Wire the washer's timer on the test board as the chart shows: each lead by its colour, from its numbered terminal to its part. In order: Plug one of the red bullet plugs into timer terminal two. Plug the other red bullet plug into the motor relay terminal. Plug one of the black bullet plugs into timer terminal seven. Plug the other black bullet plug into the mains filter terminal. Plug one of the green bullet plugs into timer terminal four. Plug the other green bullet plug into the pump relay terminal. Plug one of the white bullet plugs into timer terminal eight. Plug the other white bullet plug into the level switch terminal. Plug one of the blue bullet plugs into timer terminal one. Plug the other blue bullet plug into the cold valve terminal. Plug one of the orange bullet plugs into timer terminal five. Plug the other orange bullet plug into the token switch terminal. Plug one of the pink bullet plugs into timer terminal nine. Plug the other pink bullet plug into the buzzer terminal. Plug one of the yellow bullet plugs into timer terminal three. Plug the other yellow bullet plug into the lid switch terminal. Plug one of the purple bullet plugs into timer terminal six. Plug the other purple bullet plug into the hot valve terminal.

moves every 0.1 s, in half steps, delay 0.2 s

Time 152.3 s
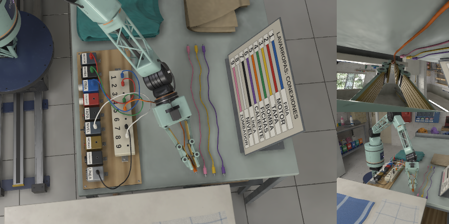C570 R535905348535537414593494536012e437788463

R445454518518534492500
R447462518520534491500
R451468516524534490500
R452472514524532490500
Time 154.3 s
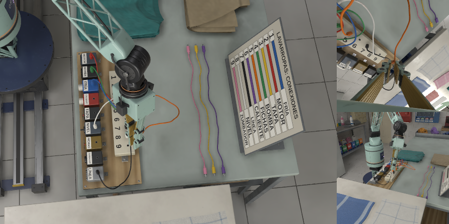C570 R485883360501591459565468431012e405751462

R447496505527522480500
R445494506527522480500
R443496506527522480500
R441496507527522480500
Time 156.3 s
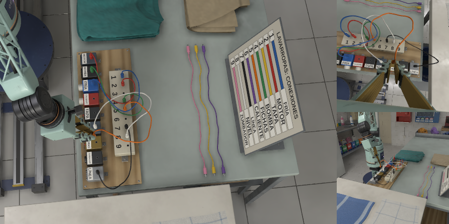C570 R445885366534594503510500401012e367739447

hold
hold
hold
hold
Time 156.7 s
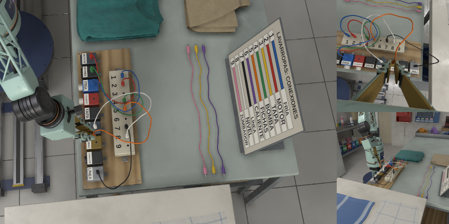C570 R445886366534594503510500401012e367739447

R500516500
R502532499
R502542499
R502540499
R500538500
R499536498
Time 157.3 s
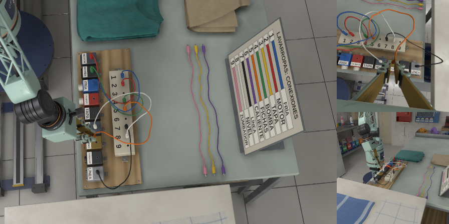C570 R445891366534594504510500401012e368741445

R500530500
R500524500
R500520500
R500516500
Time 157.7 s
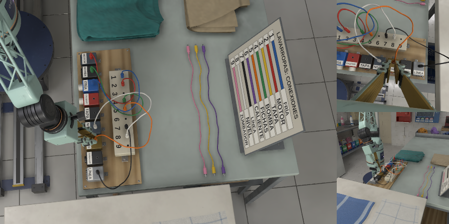C570 R445899366534594504510500401012e370745441

R500516500
R500518500
R500522500
R500526500
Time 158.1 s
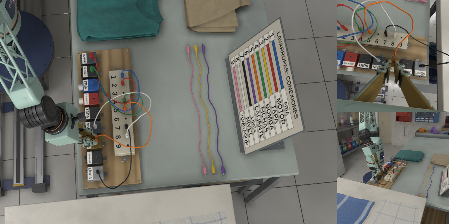C570 R445902366534594503510500401012e371746440

hold
hold
R501508502
R501502502
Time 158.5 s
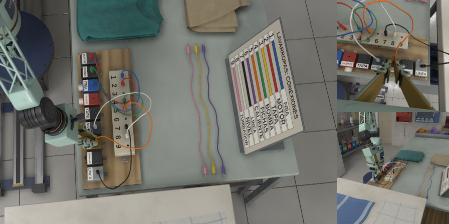C570 R445903366535594503510500400012e371746440

R501500502
hold
hold
R500500500502500499510
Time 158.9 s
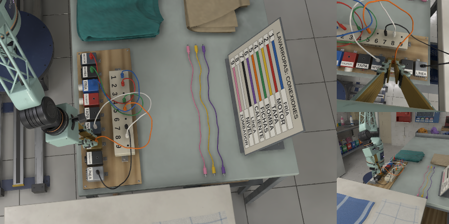C570 R445903366534594503510500400012e371746440

R500500500502500499508
hold
hold
hold
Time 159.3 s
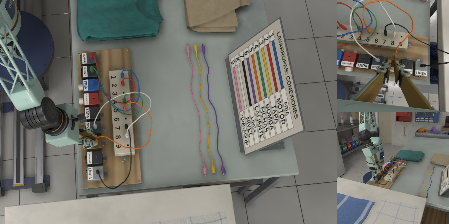C570 R445903366534594504510500400017e371746440

hold
R503484501
R509456501
R511424503502504499500
R507404502506512498500
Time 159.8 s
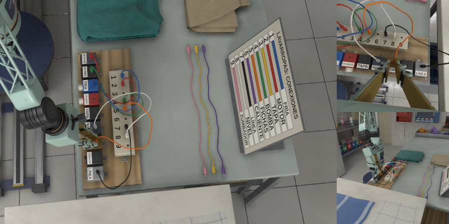C570 R446899366534594504510500400020e371745441

R516410518514520497500
R535438543522524497500
R553472563529524499500
R557488570532524500500
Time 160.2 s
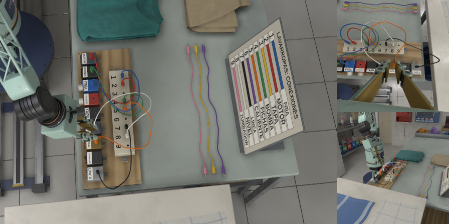C570 R449883369536593506499506400020e368739447

R557496570532524502500
R554502568535522503500
R553502563535522505500
R551502559534522506500
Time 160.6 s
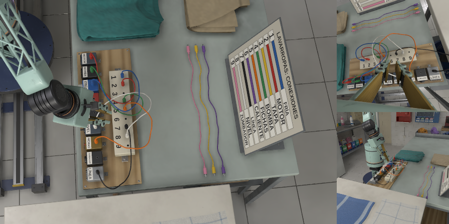C570 R462880384537591520479529407020e374740450

R552500561534522506500
R549500558534522508500
R546502554535522509500
R548500556533520510500
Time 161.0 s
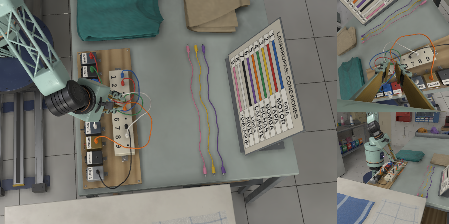C570 R472880396536587534462547420020e381745448

R546500554533520510500
R547498552534520512500
R547498552534518514500
R547500552532518515500
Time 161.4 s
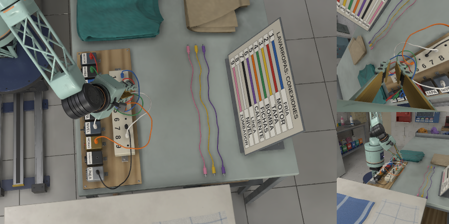C570 R482879408535581548446559440020e388751446

R546498550533518516500
R547498552531516517500
R551500551532514519500
R549500553532514519500
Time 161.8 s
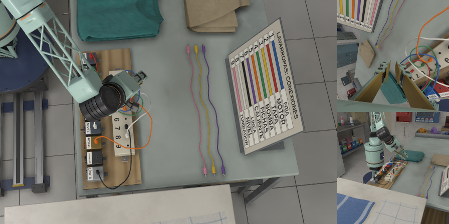C570 R491879417532574559433562458020e394757445

R551500552532514521500
R550498555530514521500
R554500556531512523500
R555500558529510524500
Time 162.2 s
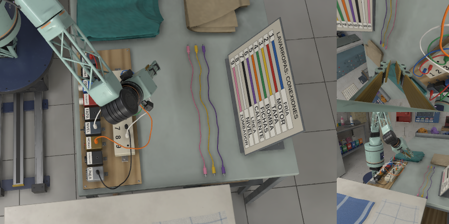C570 R502878429527564572419555481020e407769443

R559504558530508526500
R559504563528506527500
R563516561528504528500
R561528564528502528500
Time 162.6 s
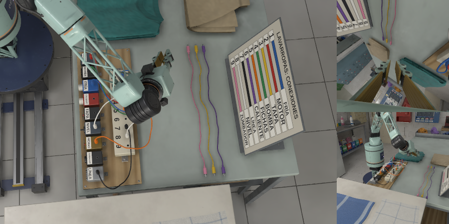C570 R513878440520556581410542494020e416778443

R563546561527502529500
R558558559525502530500
R551572552522500528528
R544582544519500525500
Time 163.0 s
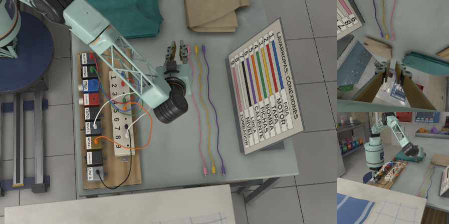C570 R527886454508544590402518500020e434805445

R538582538516500522500
R528570528511500515500
R520552521509502508500
R510526511
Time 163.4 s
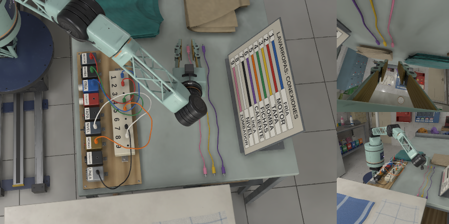C570 R535902462499536593400501499048e445832447

hold
hold
hold
hold
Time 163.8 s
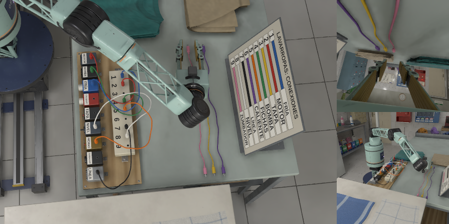C570 R536905463500533594400500500048e446836447

R503520501498500501474
R505538503
R505546503498502501500
R502538499
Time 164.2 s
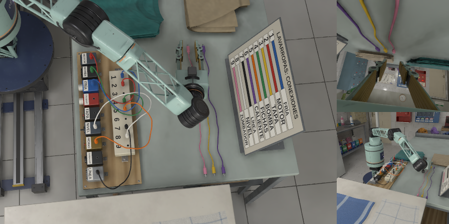C570 R537908464500534594400500500048e446837447

R499530498
R502526499
R500514500
R500508500
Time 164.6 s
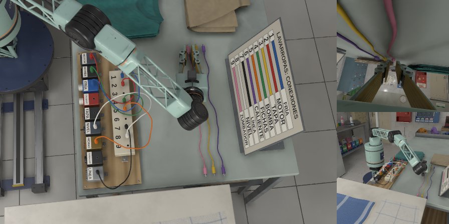C570 R537916464501534594400500501022e446843446

hold
hold
hold
R500500500500500500478
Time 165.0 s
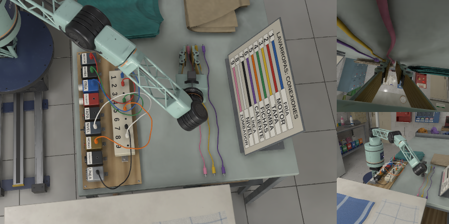C570 R537917464501535594400500501022e446843446

hold
hold
hold
hold
hold
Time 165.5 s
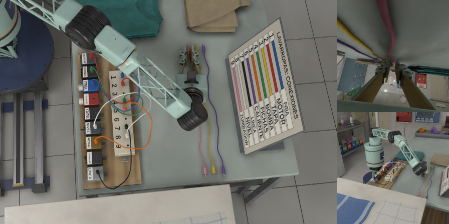C570 R537917464501535594400500501013e446843446

R499494498
R495468491498498494500
R490440482496496487500
R480426466491494478500
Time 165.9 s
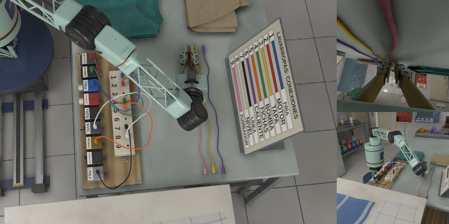C570 R537917464501535594400500501012e446843446

R472428454488494470500
R468434448486492465500
R470442449484490465500
R472448453485486467500
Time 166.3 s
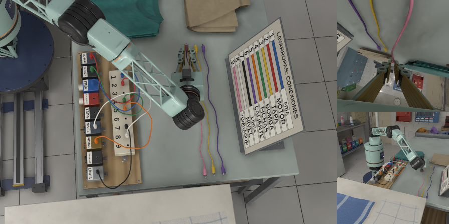C570 R533902456505539592402518497012e439822443

R473454456483484468500
R473458456485486467500
R474460454485486467500
R475466456483486468500
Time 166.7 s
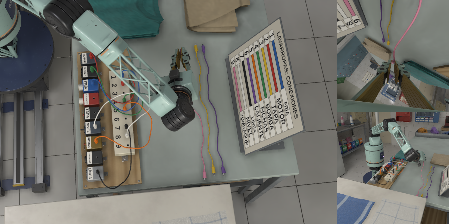C570 R526891446508548588410542485012e432808441

R473468456481484468500
R473470456481484468500
R474474454482482470500
R475478456482482472500
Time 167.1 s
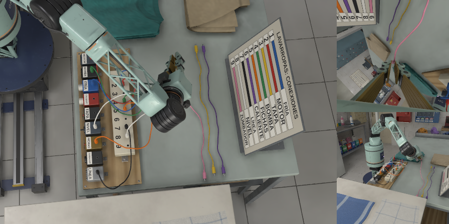C570 R521884437512555582425559471012e425797440

R475482456482480472500
R473484456482480470500
R473486456480480473500
R475488456480480473500
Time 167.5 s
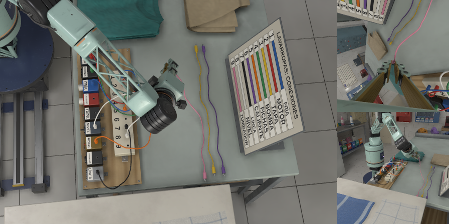C570 R515879427514562577444569454012e420790439

R474488454481478475500
R474492454481478475500
R473492456481476475500
R473490458479476475500
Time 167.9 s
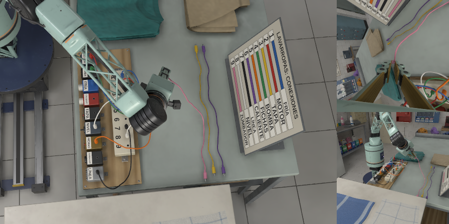C570 R510877418516569570467571438012e415784438

R475490456480476477500
R475490456480476477500
R475492456480474477500
R475492458480474479500
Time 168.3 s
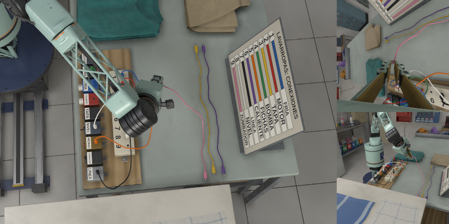C570 R504875409518575564492566425012e410779437

R475492456478474480500
R474490454478472480500
R472490454479472482500
R474492454479472482500
